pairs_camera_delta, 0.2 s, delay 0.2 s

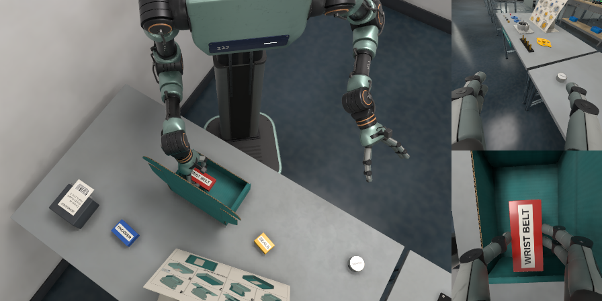R -97 95 1379, 26 51 82, -55 78 -31, 44, tips 0 -31 145, 12 30 146, -12 30 146. L 517 49 1217, 46 87 16, -85 48 -22, 126, tips 0 75 145, 12 -74 147, -12 -74 147. Base. Camera 1390, -3 -38 -92

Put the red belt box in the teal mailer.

R: position x=+3 y=+22 z=+48 rotation rx=-0.1 ry=+0.0 rz=+0.0 grip=-15 thumb thumb_x=+0 thumb_y=+16 thumb_z=-5 index index_x=+0 index_y=-14 index_z=-3 middle middle_x=+0 middle_y=-14 middle_z=-3 | L: position x=+0 y=+0 z=+0 rotation rx=-0.1 ry=+0.0 rz=+0.0 | base forward=+0 left=+0 turn_left=+0.0
